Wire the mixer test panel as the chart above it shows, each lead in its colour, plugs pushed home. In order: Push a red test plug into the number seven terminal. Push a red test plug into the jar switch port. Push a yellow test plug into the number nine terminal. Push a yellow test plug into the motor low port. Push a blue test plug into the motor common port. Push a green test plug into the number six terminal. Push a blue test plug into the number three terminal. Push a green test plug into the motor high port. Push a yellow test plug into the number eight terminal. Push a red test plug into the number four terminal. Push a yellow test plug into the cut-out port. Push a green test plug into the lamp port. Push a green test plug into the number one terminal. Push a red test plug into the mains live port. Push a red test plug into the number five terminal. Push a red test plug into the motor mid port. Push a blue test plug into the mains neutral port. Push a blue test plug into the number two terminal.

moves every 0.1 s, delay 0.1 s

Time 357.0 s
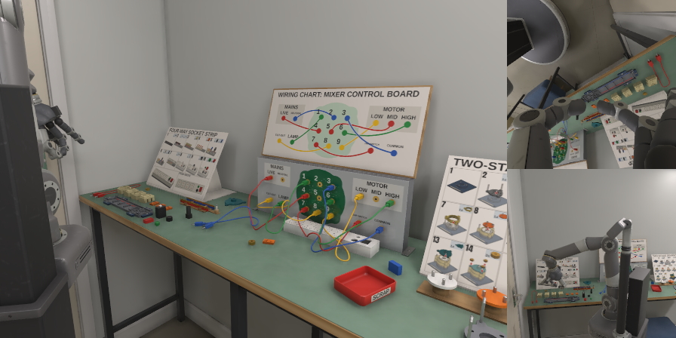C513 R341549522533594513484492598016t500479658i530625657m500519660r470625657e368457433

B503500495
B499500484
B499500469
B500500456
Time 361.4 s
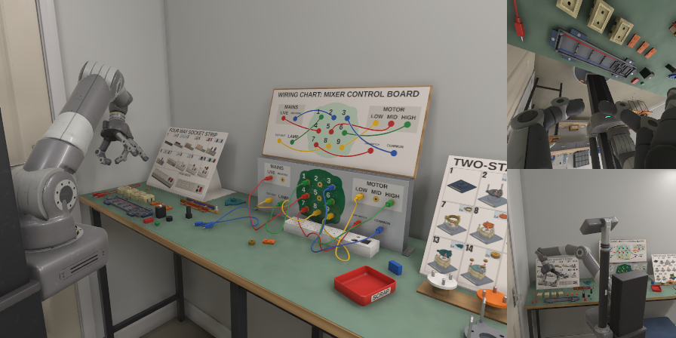C513 R363565561499586450592481467022t500477658i530625657m500521660r470625657e387494502

R487510519499518500500
R486511519499518500500
R486512519499518500500
R487513519499518500500
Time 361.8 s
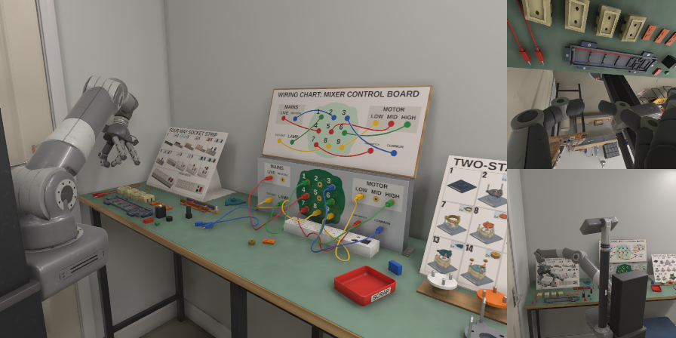C513 R356569570486585450580480443022t500477658i530625657m500521660r470625657e385504509

R488513519499518500500
R488514519500518500500
R487515520500518500500
R488515520500517500500
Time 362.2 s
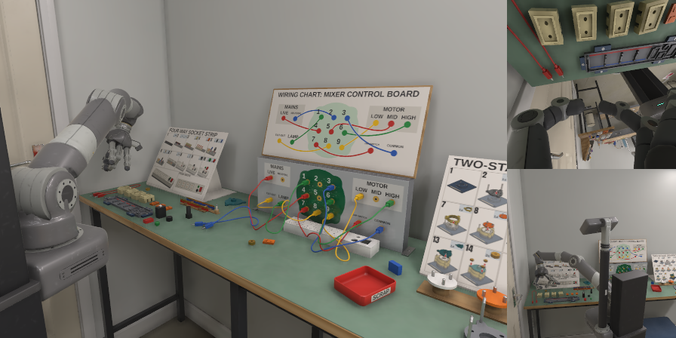C513 R350575578473585454561478424022t500477658i530625657m500521660r470625657e384513513

R489514519500516500500
R492512515500514501500
R496507509501508501500
hold
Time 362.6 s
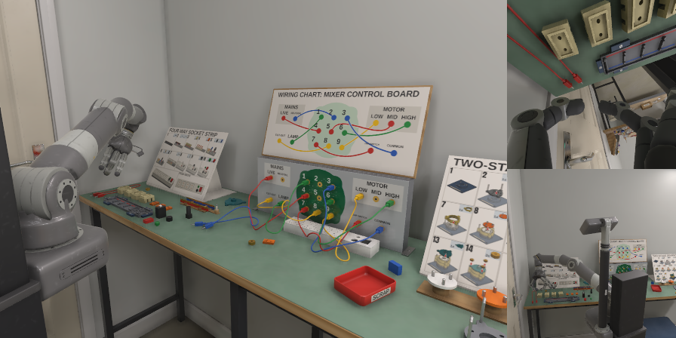C513 R345582586463584460542477412022t500477658i530625657m500521660r470625657e384518516

hold
hold
hold
hold
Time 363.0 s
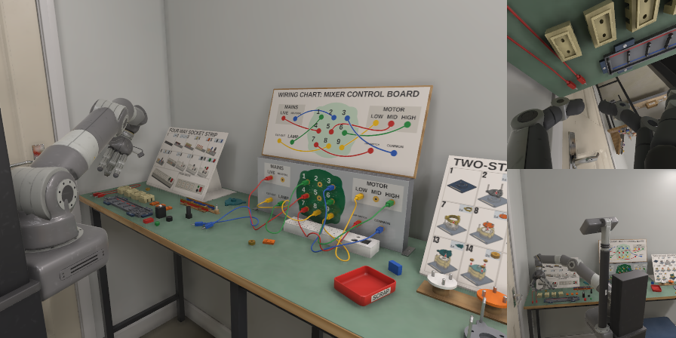C513 R345582586463584461542477412022t500477658i530625657m500521660r470625657e385518515

R497507501500498501500t500502499i500499501m500498499r500499501
R494514502499496501500t500504499i500495504m500495498r500495504
R492521504498495502500t500502499i500499501m500498499r500499500
R491522504499494502500t500503499i500497503m500496499r500497503
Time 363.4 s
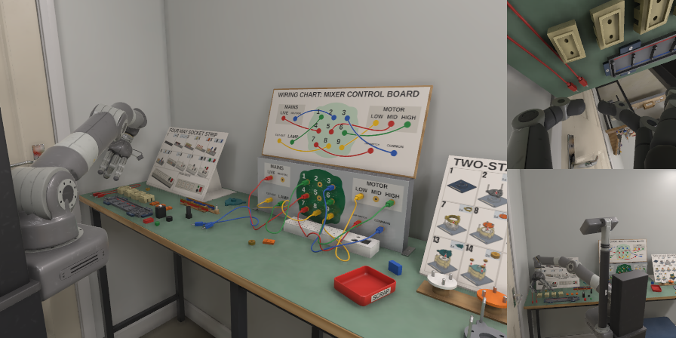C513 R343587587463583458547477415016t500479657i530622659m500518659r470621659e381526518

R493520503499495502500t500499500i500502498m500501501r500503497
R494515502499496502500t500499501
R497509502i500502498
Ri500505496r500505496
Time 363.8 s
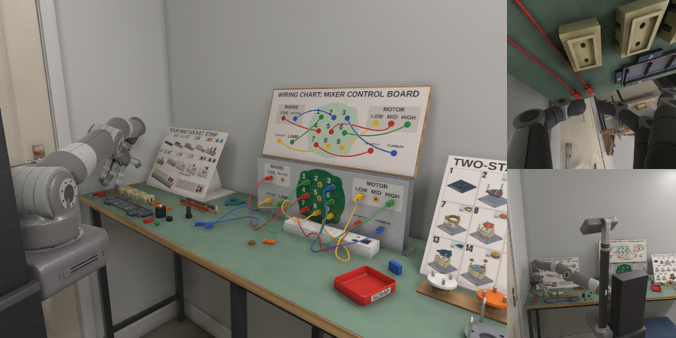C513 R341594588464582455552477418017t500479658i530620661m500519660r470620661e376539521

Rr500505496
Ri500503497
R500501500
R500506500
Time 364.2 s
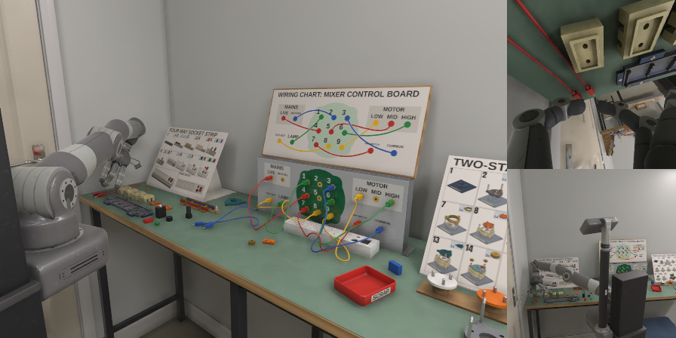C513 R341594588464582455552477418018t500478658i530625657m500519660r470624657e376539521

R499513500
R499516499499499500500
R499516498
R498512497
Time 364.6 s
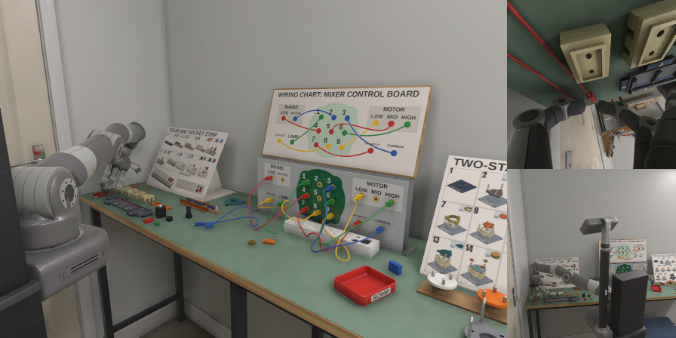C513 R340600588465581454553476419018t500478658i530625657m500519660r470625657e375542522

R498507496
R498503497
hold
hold
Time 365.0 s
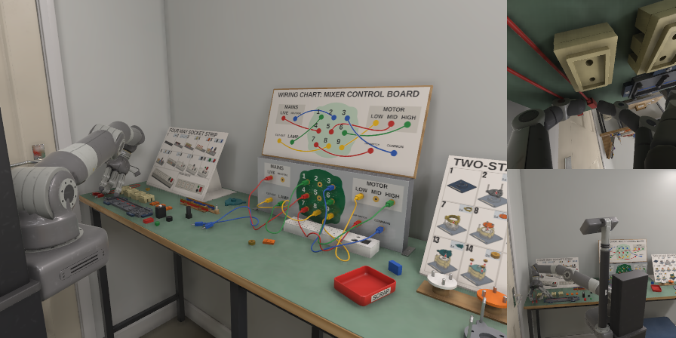C513 R340602587464581454553477418017t500478658i530625657m500519660r470625657e378537521

hold
Rt500505500m500496500
hold
Rt500505500m500495500
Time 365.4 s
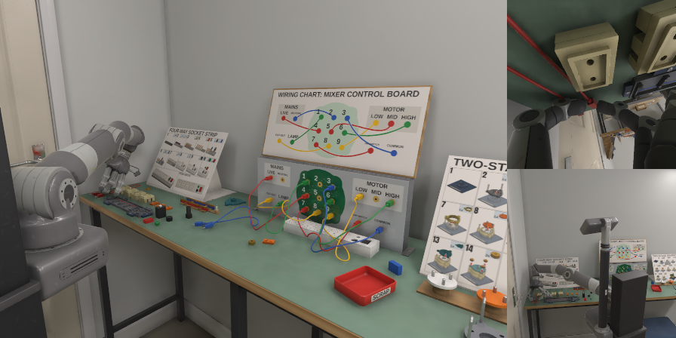C513 R339602587464581454553477418013t500481658i530625657m500517660r470625657e378537521

Rt500504500m500496500
Rt500500499m500498499
Rt500504498i500495504m500493497r500497502
Rt500503498i500493506m500494497r500495504
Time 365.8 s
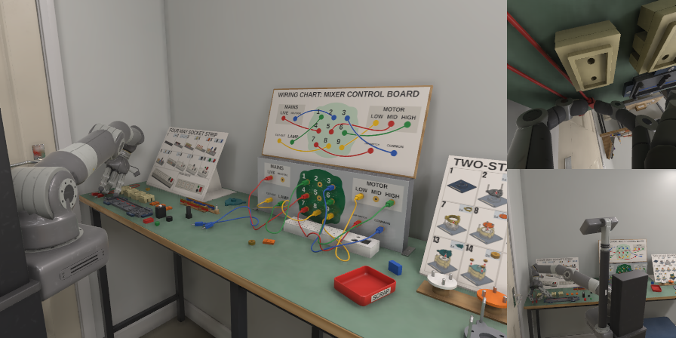C513 R339602587464581454553477418007t500483657i530624658m500513659r470624658e378537521

R501501499i500493506r500493506
Rt500503499i500494505m500497499r500493505
Ri500495504m500496499r500494505
Rt500504498i500496503m500495498r500495503
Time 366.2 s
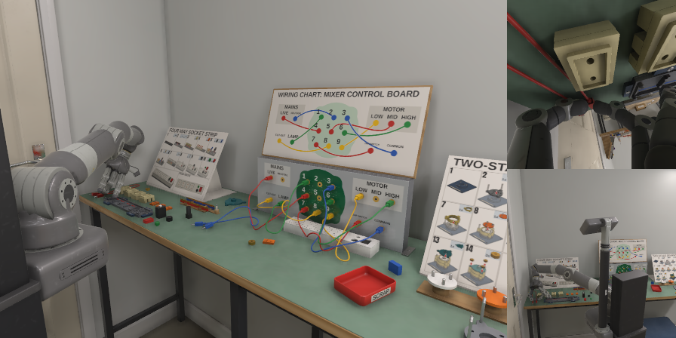C513 R339602587464581454553477418007t500483658i530616664m500512659r470615664e378537521

Rt500505498i500496502r500496503
R501499500i500496502m500494497r500496503
R501495499i500495503m500493497r500495503
R499488498t500506497i500495504m500492496r500494503
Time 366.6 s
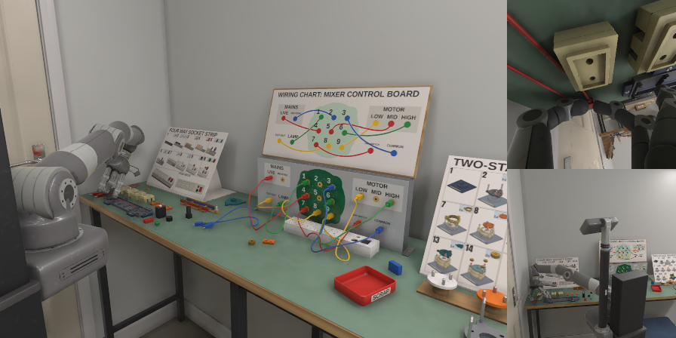C513 R340600586465581454553477418005t500484658i530610668m500511659r470609669e378537521

R499481497t500507497i500494504m500491496r500494503
R499483497t500500501i500514490m500504503r500514490e506486496
R500491498e506492497
Ri500514489m500505503
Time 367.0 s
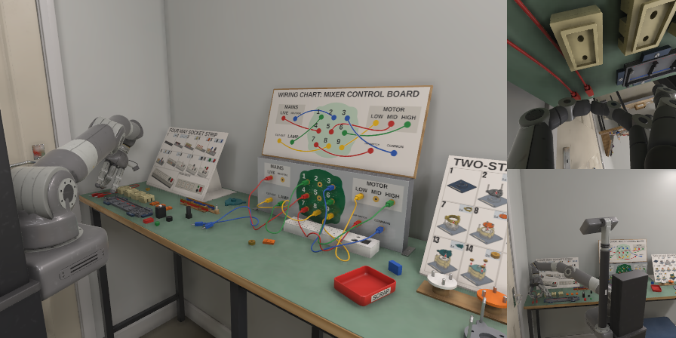C513 R339595585464581454553477418001t500486657i530619662m500510659r470617663e379532520

Ri500506495r500507494
Ri500503497
R500493499t500505500m500495500
R500480498
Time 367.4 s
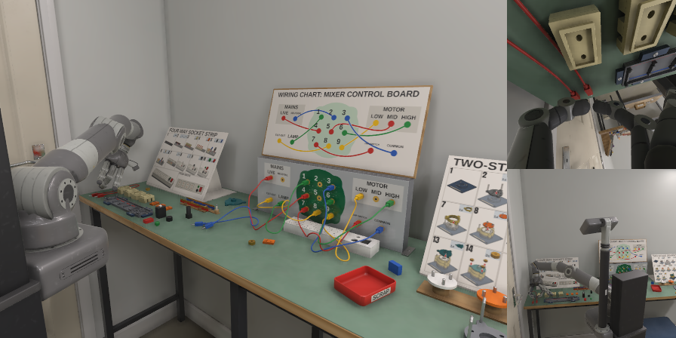C513 R339593585465581454553477418000t500487658i530624657m500510660r470624657e379531520

R501474497m500495500
R501477496t500501499m500497498
R500485498t500506497i500495504m500490494r500496504
R500493499t500510493i500493506m500482488r500494505
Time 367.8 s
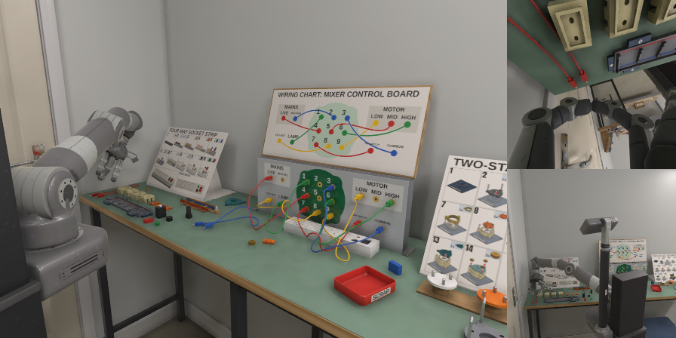C513 R339584584464581454553477418000t500489658i530624658m500508660r470624657e379526518

Rt500513491i500492506m500478485r500493506
Ri500492506r500492506
Ri500492506r500492506
Ri500492505r500492506
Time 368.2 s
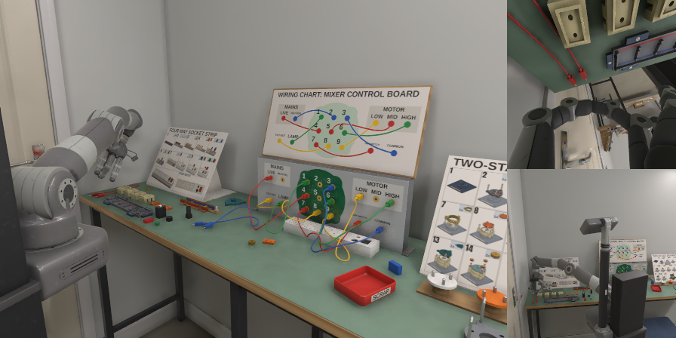C513 R339584584465581454553477418000t500490657i530614665m500507659r470615665e379526518

Ri500492505r500492505
R501501500i500492505r500492505
Ri500492505r500492505
Ri500492505r500492505
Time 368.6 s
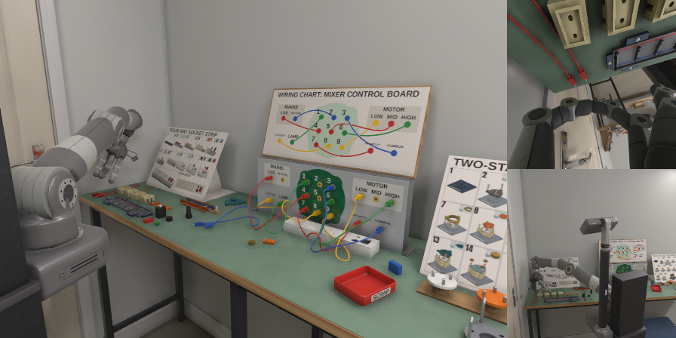C513 R340584584465581454553477418000t500490657i530603672m500507659r470604672e379527518

Ri500491504r500492504
Rr500495502
Ri500509495r500509494
Ri500513493r500513492
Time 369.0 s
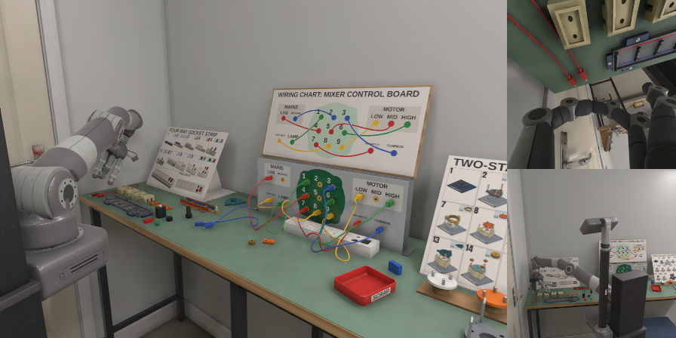C513 R340584584465581454553477418000t500490657i530598675m500507659r470600674e379527519

Ri500513492r500513492
Ri500513492r500513491
Ri500513491r500512491
Ri500511491r500510493
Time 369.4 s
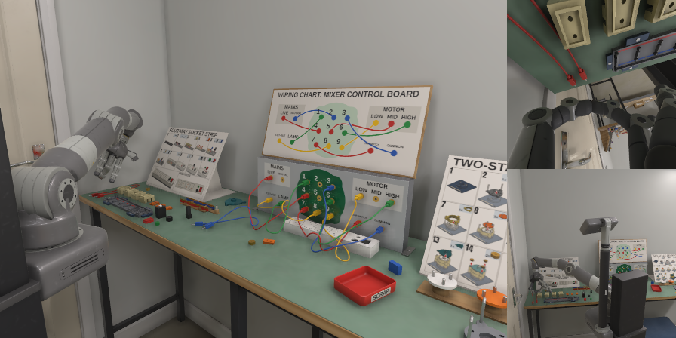C513 R340584584465581454553477418000t500490657i530616664m500507659r470617663e379527518

Ri500510492r500506495
Rr500505496
Ri500504497r500504496
Ri500501499
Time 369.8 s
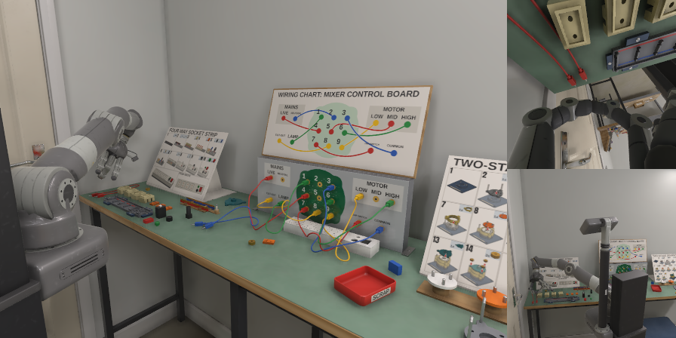C513 R340584584465581454553477418000t500490657i530626655m500507659r470625657e379527518

hold
hold
R501507502501500500500t500491501i500499501m500510501r500499502
R502514504501499500500t500489501m500512501
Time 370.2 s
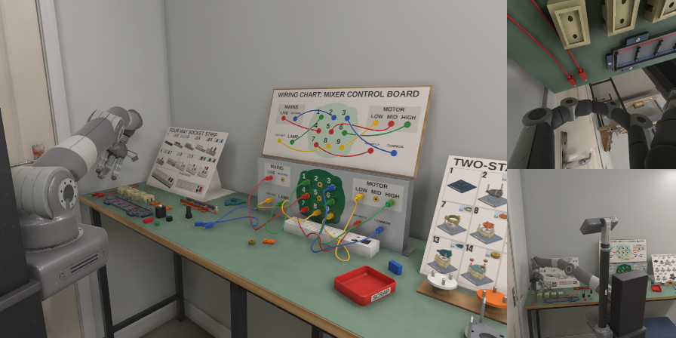C513 R340586585465582454553477418000t500487657i530626656m500509659r470626655e379527519

R502517505501499500500
R501519505502499500500
R502518504
R502518504501500501500
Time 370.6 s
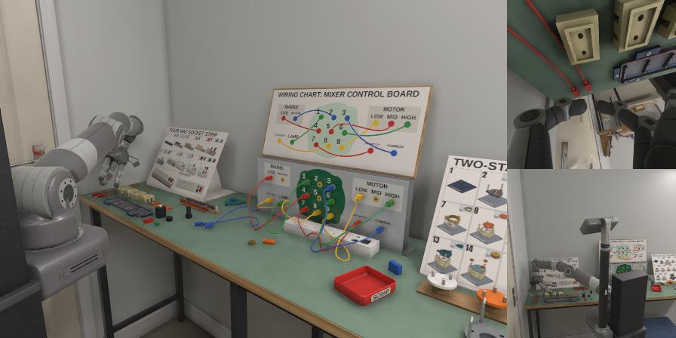C513 R341593586465582455554479419016t500480658i530625657m500519660r470625657e379532520

R500518502
R499517500
R498514498
R498510497
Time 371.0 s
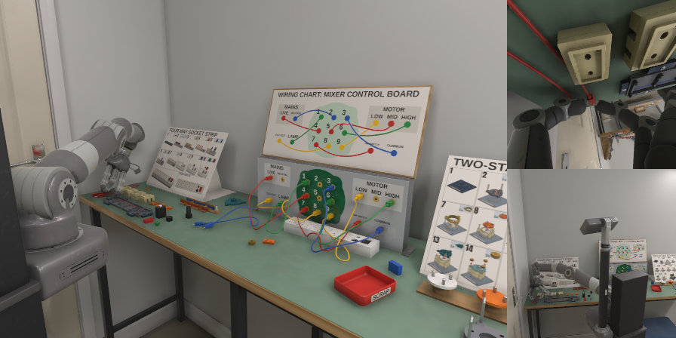C513 R340602586465582455555479419016t500479658i530625657m500519660r470625657e380534520

R499504498
hold
hold
Rt500506500m500495500
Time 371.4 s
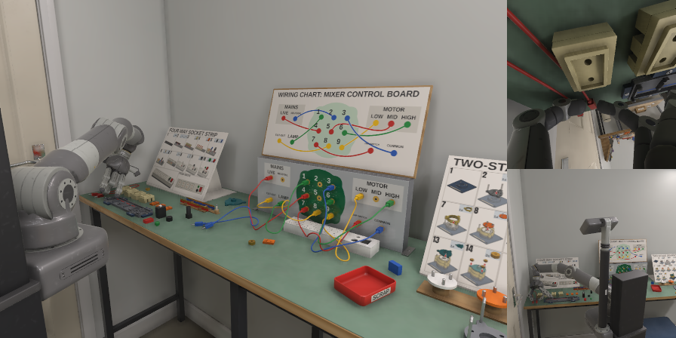C513 R340602586464582456554480419016t500479658i530625657m500519660r470625657e381533520

hold
Rm500495500
Rt500504500m500494500
Rt500499500m500499499
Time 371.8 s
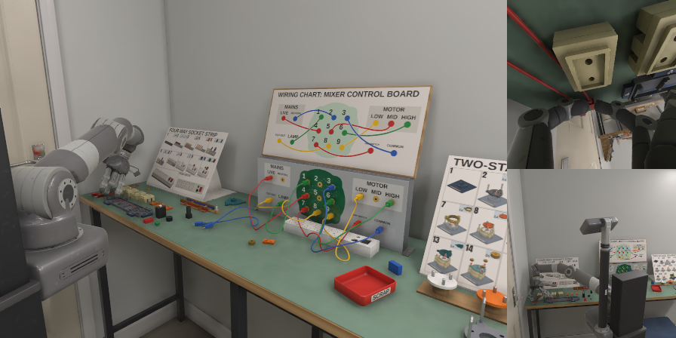C513 R340602586464582456554480419007t500484658i530625657m500514661r470625657e381533520

Rt500504497i500497503m500491495r500497502
Rt500510494i500493506m500482489r500494505
Rt500514491i500493506m500477485r500493506
Ri500492506r500492506
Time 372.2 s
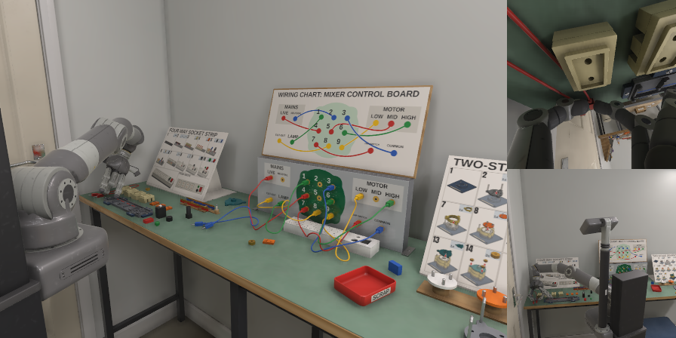C513 R340602586464582456554480419006t500484658i530620661m500513660r470620661e381533520

Ri500492506m500478486r500492506
Rt500515491i500492506r500492506
Ri500492505r500492505
R500499499i500492505m500478486r500492505
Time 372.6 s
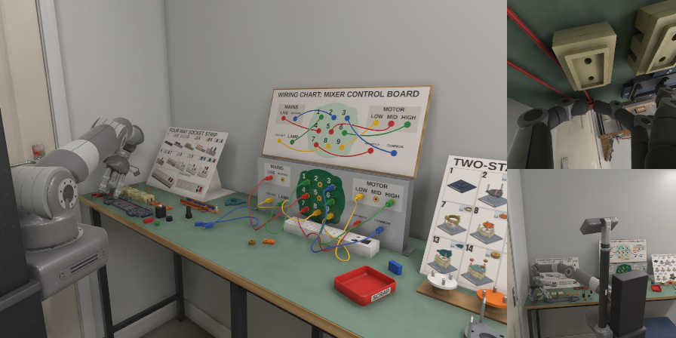C513 R340602586465582456554480419005t500484659i530609669m500512659r470608669e381533520

R499495499i500492505r500492505
R499489499t500516490i500492505m500478487r500492505
R499481498i500493504r500493504
R500476496t500515490i500496502m500486493
